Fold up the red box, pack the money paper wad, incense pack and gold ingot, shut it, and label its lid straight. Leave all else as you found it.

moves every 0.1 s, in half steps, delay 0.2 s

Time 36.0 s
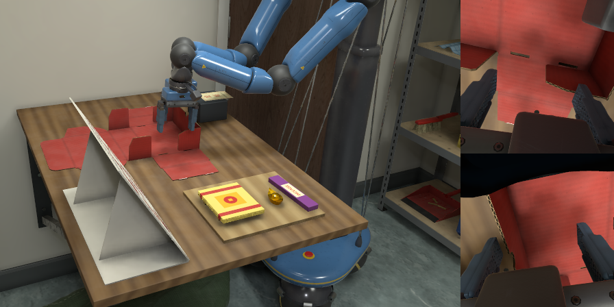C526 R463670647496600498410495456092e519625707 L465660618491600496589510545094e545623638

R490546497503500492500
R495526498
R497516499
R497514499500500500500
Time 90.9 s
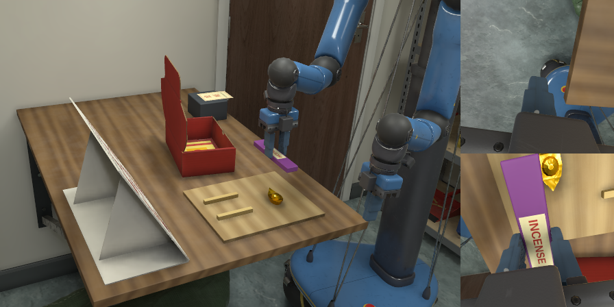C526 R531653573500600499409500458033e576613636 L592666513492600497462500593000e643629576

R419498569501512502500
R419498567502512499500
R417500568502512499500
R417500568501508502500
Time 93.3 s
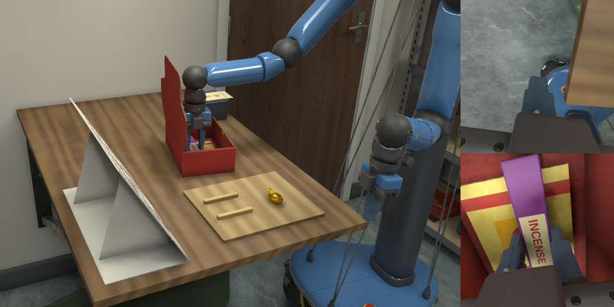C526 R480675614500600500405501470043e550605651 L592666513492600497462500593000e643629576

R499420498
R501398497
R509394495
R529414476
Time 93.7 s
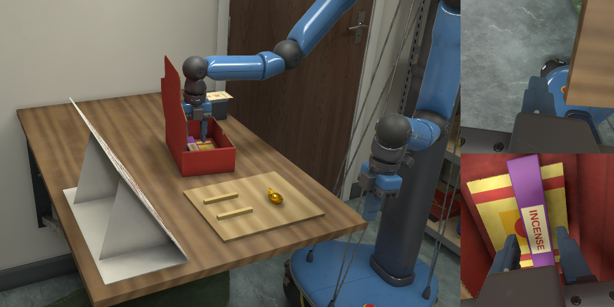C526 R479662614500600500405500470045e551606651 L591666513492600497462500593000e643629576

R551440453500500500508
R568472436502496499500
R576494429501494497500
R579504427499494498500
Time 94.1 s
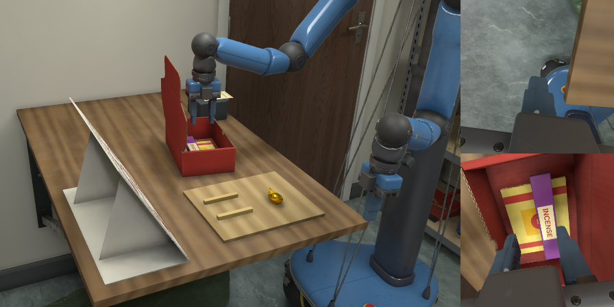C526 R490648605499600500405499469045e555608647 L592666513492600497462500593000e643629576

R579504427500494500500
R579504427500492500500
R580506429499492498500
R580506429499494498500
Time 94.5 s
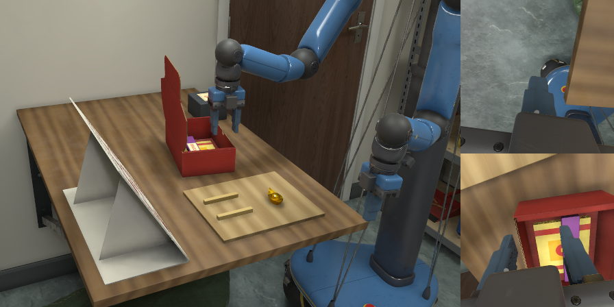C526 R509649586500600500407500463053e564610641 L592666513492600497462500593000e643629576

R579504425500494500500
R577504426500494500500
R575508427499494498500
R567520423499492498500
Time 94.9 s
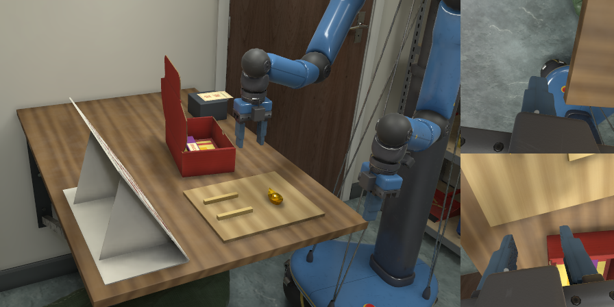C526 R525650572500600501408500460053e571610634 L592666513492600497462500593000e643629576

R556534421
R542548418498496501500
R528554423498496501500
R515534454
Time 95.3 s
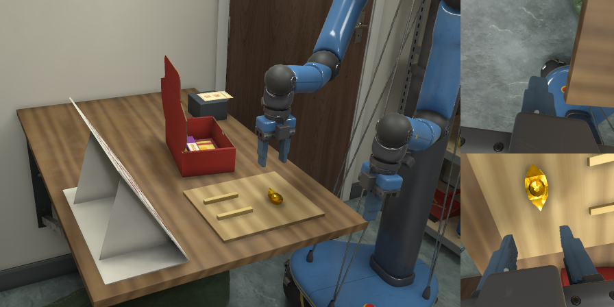C526 R538659552500600501411500455053e575605624 L592666513492600497462500593000e643629576

R503508486
hold
R499500503
hold
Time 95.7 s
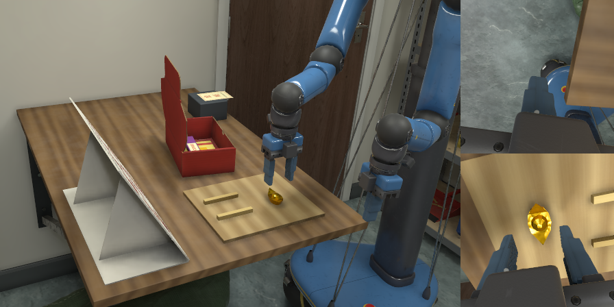C526 R539662548500600500411500455053e575601620 L592666512492600497462500593000e643629576

R499506498
R499536496500504500500
R496564495500506500500
R497562497500504500500
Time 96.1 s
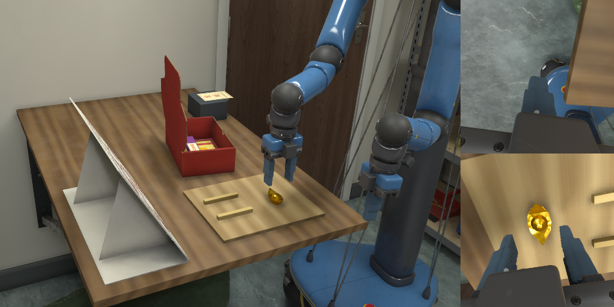C526 R539666548500600500410500456053e575600619 L592666513492600497462500593000e643629576

R497544499500502500477
R500526500
R500510500498500501500
R500492500
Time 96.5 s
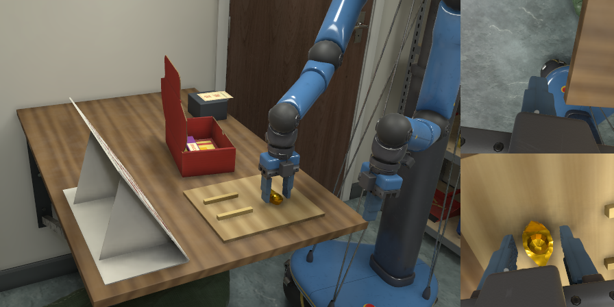C526 R539676548500600501409501458046e573596616 L592666512492600497462500593000e643629576

R501472502
R500438500
R497414503500502500495
R488410519
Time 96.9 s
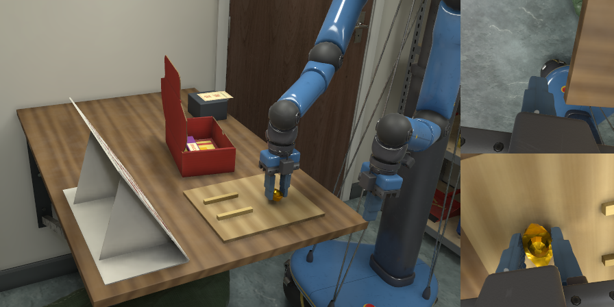C526 R539670548500600500409500458034e574599619 L592666512492600497462500593000e643629576

R474422540502504499500
R460452562502506499500
R448480577502508499500
R443496586502508499500
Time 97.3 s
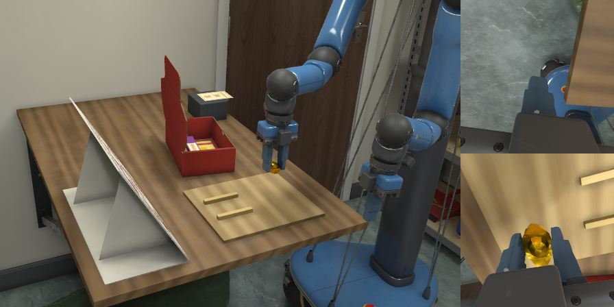C526 R532653558500600500408500461033e573604625 L592666512492600497462500593000e643629576

R443500586500506500500
R445500585500506500500
R445500585502506499500
R444500583502506499500
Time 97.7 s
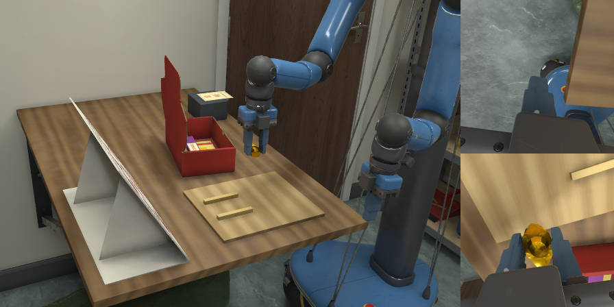C526 R521653574500600499406500466033e570610636 L592666513492600497462500593000e643629576

R444500583501506502500
R446500584501506502500
R445500585
R445500585
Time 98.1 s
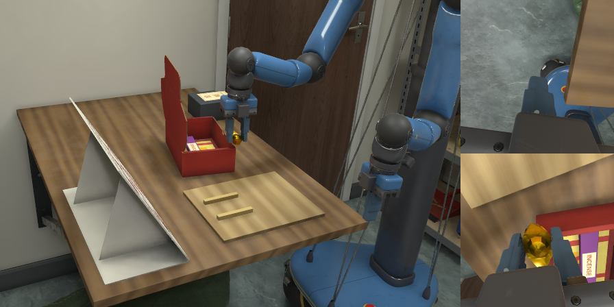C526 R508653593500600500405500470033e566613645 L592666512492600497462500593000e643629576

R444500583
R445498581
R448498577
R469500548
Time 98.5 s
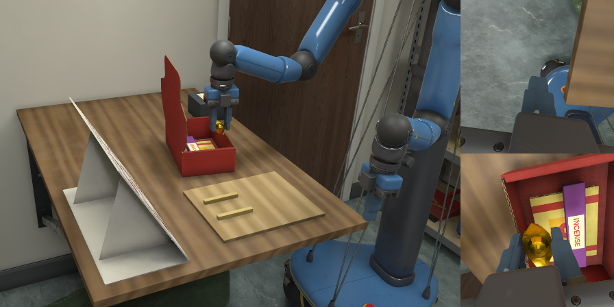C526 R494653614500600500405500470033e562614653 L592666513492600497462500593000e643629576

hold
R500498500
hold
hold
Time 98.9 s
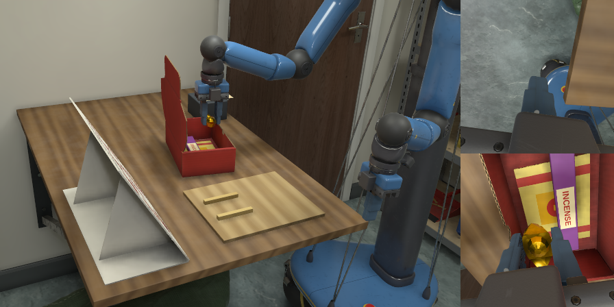C526 R492653618500600500405500470033e560614655 L592666513492600497462500593000e643629576

hold
R498538501
R498576501500502500500
R499588503
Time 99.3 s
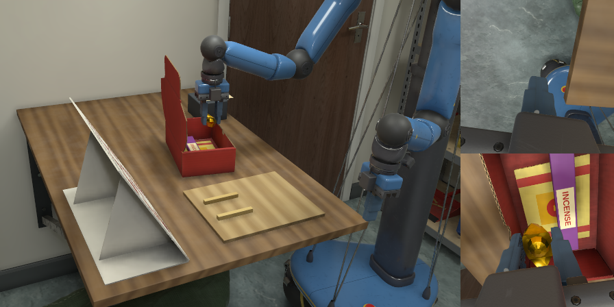C526 R492656618500600500405500470033e560614655 L592666513492600497462500593000e643629576

R499582503500502500500
R501560502
R501534502498500501510
R500516500498500501509
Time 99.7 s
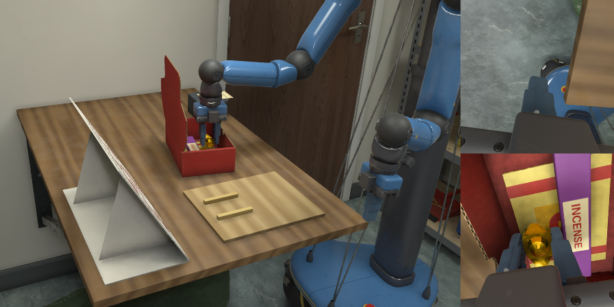C526 R491674618501600500404501471033e561615656 L592666512492600497462500593000e643629576

R502502499
R500460500
R500420500
R510398503
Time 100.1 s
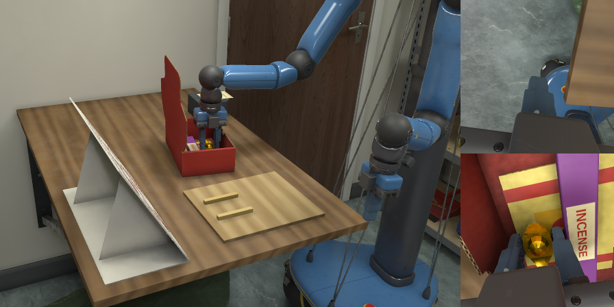C526 R491672618500600500404500471042e562615656 L592666513492600497462500593000e643629576

R517402506
R514440503
R504478500
R500498500502500499500
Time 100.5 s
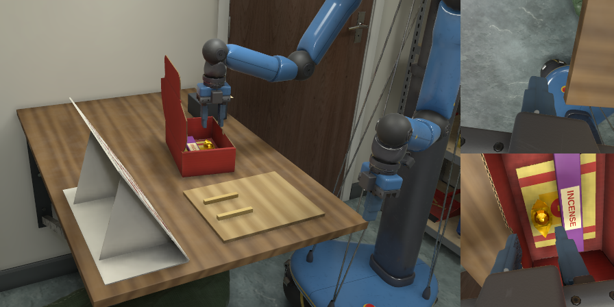C526 R494653619500600500404500471042e562615656 L592666513492600497462500593000e643629576

hold
R500500500 L500500500
B500499499
B501490496
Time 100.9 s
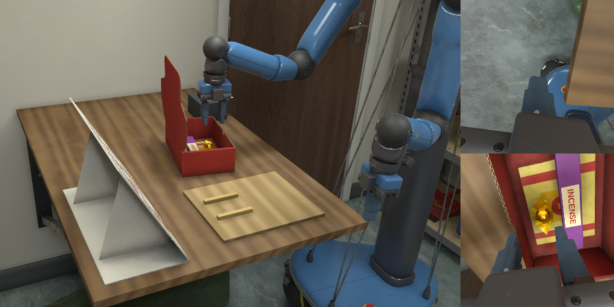C526 R494653619500600500404500471042e562615656 L592666512492600497462500593000e643629576

B502476490
B503462484
B504454480
B504454480
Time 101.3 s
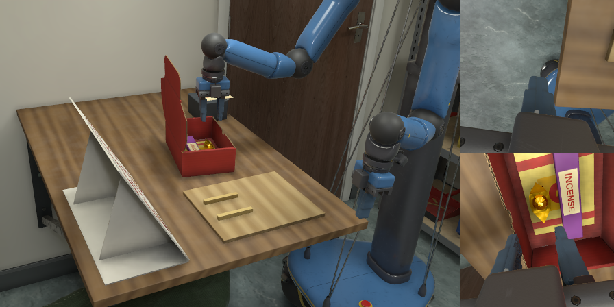C526 R488653634500600501403500475042e558615667 L582666524492600498466499594000e637629584

R500500504 B504462483
B502477489
hold
hold
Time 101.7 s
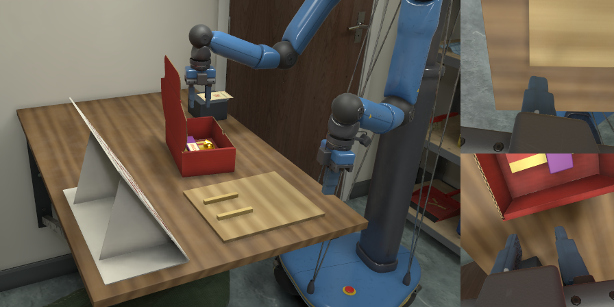C526 R480654657501600499402500479042e552615686 L569665542492600496470501595000e626629600

hold
hold
hold
hold
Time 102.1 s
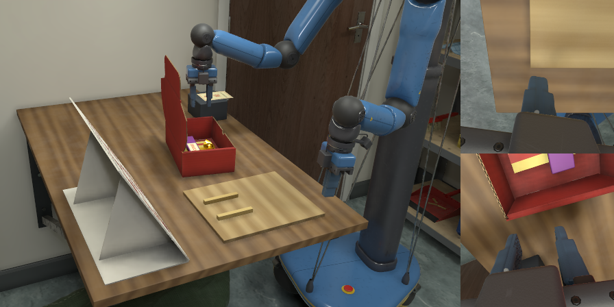C526 R482653653500600501402500479042e552615685 L571666540492600498470500595000e627629599

hold
hold
hold
hold
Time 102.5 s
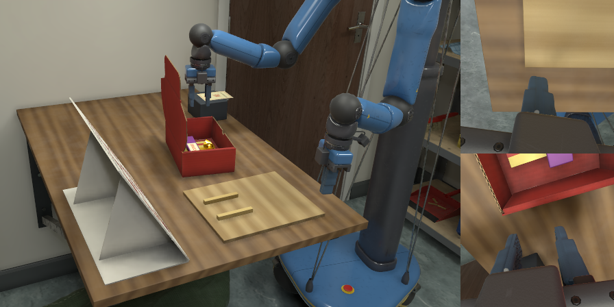C526 R482653655500600500402500479042e552615686 L571666541492600497470500595000e627629600

R472470517478498498484 L460480513505520507526
R443438535455498494500 L419462524510542515500
R432426541448498492500 L406456527512550519500
R434430536450498493500 L409458526512548519500
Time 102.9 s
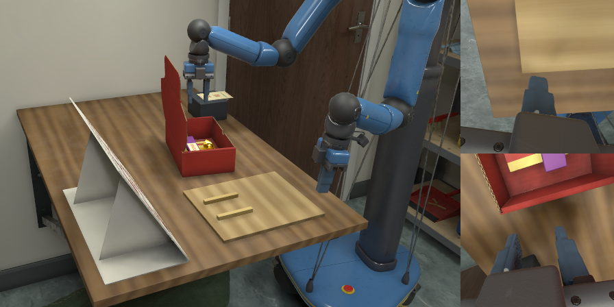C526 R474644659503598479402498478027e547613690 L559661543484599504490494599000e623629596

R436440522458494486500 L419462522509542518500
R436450511464492479500 L428466519507538519500
R438464500471492481500 L434470517507536519500
R444484489481496490500 L442472516506530515500
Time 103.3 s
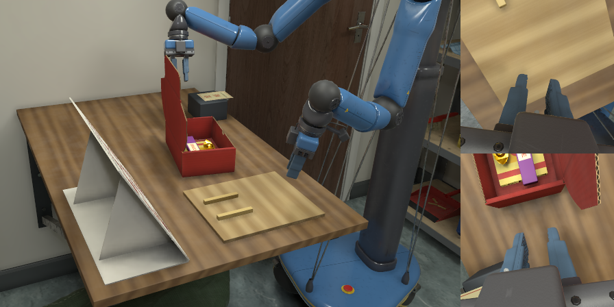C526 R459632663516585451404503474026e530600699 L542653548474595517523489597026e613627588

R449498479489500498500 L450476515505526513500
R452504475489500500500 L452476514505524513500
R468502482 L439470515508532514500
L422462519508542516500
